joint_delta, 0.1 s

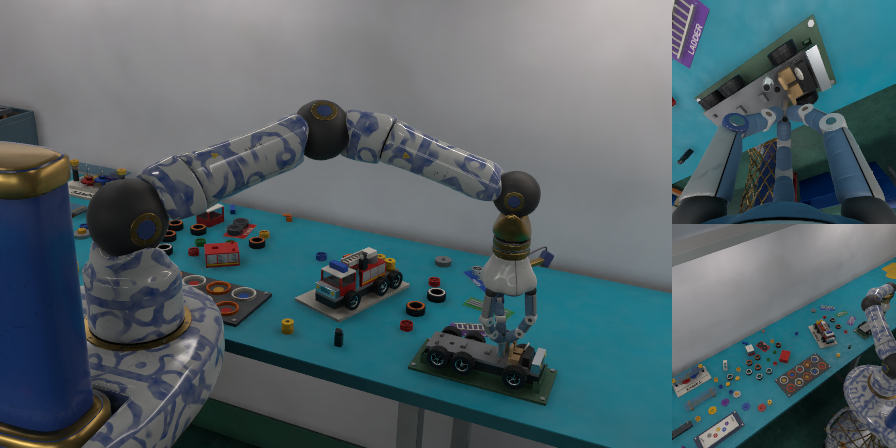R joints 29 73 -63 67 63 72 67, 374 -508 98, 1 -3 -100, -91 -41 0, 6, tips 0 -10 146, 10 6 146, -10 6 146. Torso joints 586. Base. Camera -778 -595 757, 87 30 -39, 33 -94 2

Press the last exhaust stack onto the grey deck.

R490503499513501484498494t500504498i495497498m505498497 B500500500
